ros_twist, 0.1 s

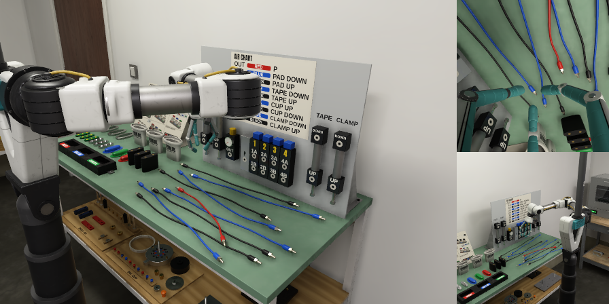R 565 -36 191, 17 23 -96, -60 79 9, 30, tips 0 -22 200, 18 11 200, -18 11 200. Base. Camera -223 -933 668, 67 63 -38, 69 -72 1

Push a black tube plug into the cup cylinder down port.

twist: {linear: {x: 0.071, y: 0.149, z: -0.062}, angular: {x: 0.19, y: -0.14, z: 0.71}}
gripper: {position: 0.030}
thumb: {thumb_x: 0.000, thumb_y: 0.000, thumb_z: 0.000}
index: {index_x: 0.000, index_y: 0.000, index_z: 0.000}
middle: {middle_x: 0.000, middle_y: 0.000, middle_z: 0.000}
cmd_vel: {linear: {x: 0.000, y: 0.000}, angular: {z: 0.00}}
